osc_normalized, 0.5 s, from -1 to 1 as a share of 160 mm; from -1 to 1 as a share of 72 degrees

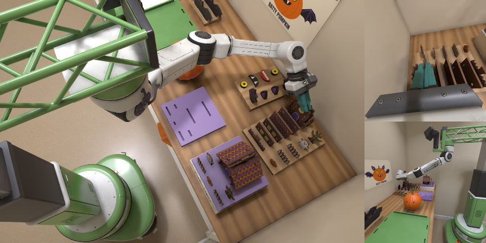R 939 -155 153, 5 -76 -64, -100 -7 0, 6. Base. Camera 331 -333 1076, 16 33 -93, 90 -43 0

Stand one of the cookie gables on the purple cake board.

[-0.200, 0.108, 0.639, 0.000, 0.000, 0.000, 0.93, 0.000, 0.000, 0.000]
